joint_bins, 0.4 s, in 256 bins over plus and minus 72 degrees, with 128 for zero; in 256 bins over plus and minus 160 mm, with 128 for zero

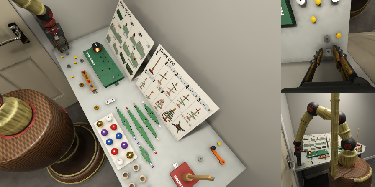R joints -41 23 35 91 6 27 -42, 447 387 26, 1 8 -100, -98 21 1, 39. Torso joints 244. Base. Camera 289 -555 877, 32 33 -89, 73 -68 1

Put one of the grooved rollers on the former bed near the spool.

128 128 128 128 128 128 128 0 128 128 128 128
